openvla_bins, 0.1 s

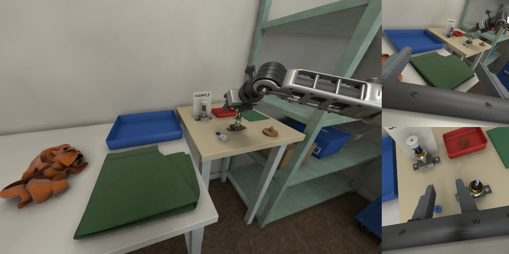R 159 -78 515, -15 19 97, 98 -10 17, 36. L -330 77 100, 48 -37 80, 88 21 -43, 110. Base. Camera 299, 0 -87 -49

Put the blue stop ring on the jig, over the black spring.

120 141 131 127 125 126 82 128 128 128 128 128 128 255 128 128 128
